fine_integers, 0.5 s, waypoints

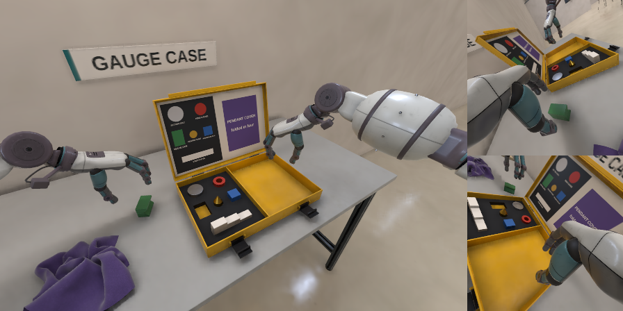R 828 -180 132, 0 -1 -100, 44 90 -1, 55, tips 22 20 153, 30 96 154, 6 96 154. L 692 320 109, 11 -19 -98, -61 76 -22, 86, tips 21 -5 153, 33 -111 155, 9 -111 155. Base. Head 0 35. Camera 237 0 545, 82 0 -57, -1 -100 0
82832,-17978,13160,7023,30615,-195,5526,2155,2028,15343,2981,9583,15440,582,9606,15432,69210,32006,10906,-10160,29116,-3344,8620,2104,-458,15347,3347,-11085,15479,916,-11150,15462,0,0,0,-60,6052

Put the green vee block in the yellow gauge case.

82836,-17993,13180,7025,30611,-193,5536,2159,2018,15343,2980,9545,15477,583,9566,15442,69309,31626,10431,-17058,26183,-721,8572,2111,-468,15350,3345,-11103,15478,907,-11132,15480,-4,-5,1,-60,6052
